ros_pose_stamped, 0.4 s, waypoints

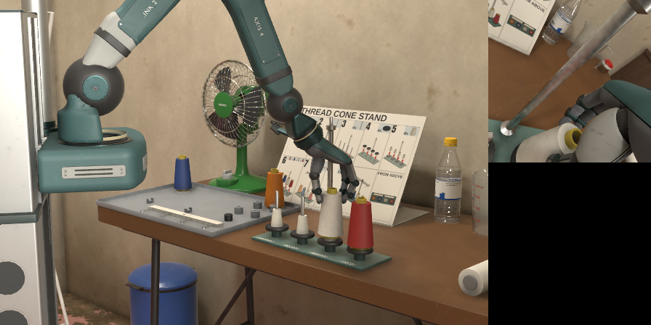R 553 61 872, 0 0 -100, 100 9 0, 34, tips 15 21 124, 24 69 125, 6 71 125. Base. Camera 114 -1384 1233, 17 97 -19, 99 -17 0
pose: {position: {x: 0.5528, y: 0.0609, z: 0.8721}, orientation: {x: 0.673, y: 0.740, z: -0.001, w: 0.000}}
gripper: {position: 0.0343}
thumb: {thumb_x: 0.0151, thumb_y: 0.0208, thumb_z: 0.1242}
index: {index_x: 0.0237, index_y: 0.0694, index_z: 0.1251}
middle: {middle_x: 0.0060, middle_y: 0.0707, middle_z: 0.1254}
base: {forward: 0.0000, left: 0.0000, turn_left: 0.000}

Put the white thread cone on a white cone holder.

pose: {position: {x: 0.5529, y: 0.0610, z: 0.8640}, orientation: {x: 0.672, y: 0.740, z: 0.001, w: 0.000}}
gripper: {position: 0.0193}
thumb: {thumb_x: 0.0154, thumb_y: 0.0338, thumb_z: 0.1218}
index: {index_x: 0.0233, index_y: 0.0651, index_z: 0.1247}
middle: {middle_x: 0.0058, middle_y: 0.0632, middle_z: 0.1235}
